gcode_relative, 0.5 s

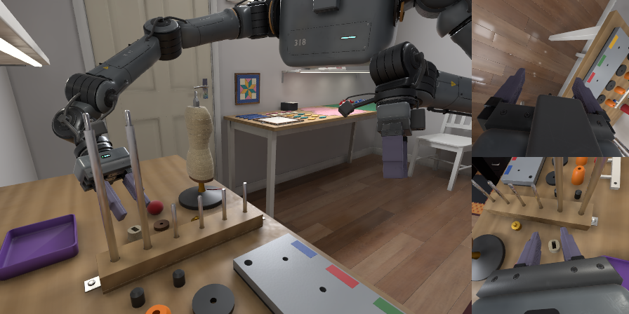R 632 -181 68, 1 75 -67, 100 -1 0, 39. L 330 224 123, 31 18 -93, 95 -10 30, 94. Base. Camera 860 217 297, -78 -54 -31, -56 83 -2

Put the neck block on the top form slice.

T1 G91 G1 X0.8 Y0.3 Z-21.9 A0.0 B0.0 C-0.2 S39.0
